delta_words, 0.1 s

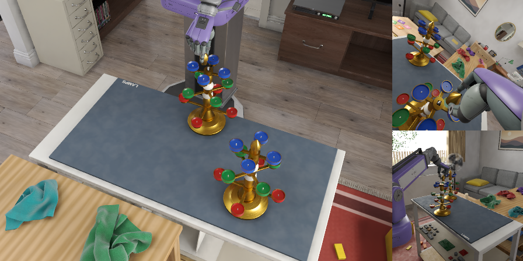R 27 824 1038, 0 100 0, -39 0 -92, 8, tips 16 26 122, 15 64 123, 7 32 70, -8 28 65, -17 31 56. Base. Camera 1163, 0 76 65, 100 0 0

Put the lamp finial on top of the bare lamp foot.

R right 18 down 6 away 2 tipaway 0 close 8t501514496i502487497m500500500r500500498l501500502 B500500500
